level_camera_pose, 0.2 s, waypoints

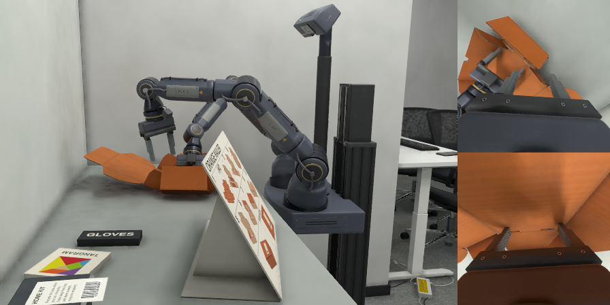R -134 403 1453, 0 76 -65, 100 0 0, 100. L -221 270 1374, 16 98 9, -82 18 -55, 65. Base. Camera 422, 0 19 98, 100 -1 0
R466601613500576435600500500100 L445567593516598509418518445065 B500500500

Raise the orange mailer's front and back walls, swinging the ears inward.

R467604613501577436600500501100 L442568598520598505406520472100
